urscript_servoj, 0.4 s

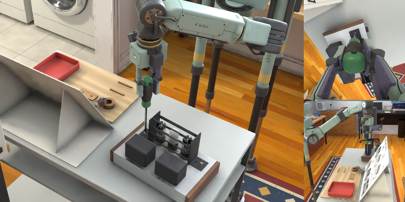R joints -39 117 74 83 64 107 67, 726 -76 225, 0 0 -100, -88 48 0, 31. Torso joints 608. Base. Camera 1631 356 1037, -69 -32 -65, -45 89 4
servoj([-0.6816, 2.0424, 1.2904, 1.4524, 1.1120, 1.8689, 1.1642])
rq_move(189)
set_torso([0.608])
set_base([0.000, 0.000, 0.0000])

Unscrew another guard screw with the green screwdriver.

servoj([-0.6869, 2.0789, 1.3338, 1.4448, 1.0801, 1.8352, 0.2221])
rq_move(215)
set_torso([0.607])
set_base([0.000, 0.000, -0.0001])
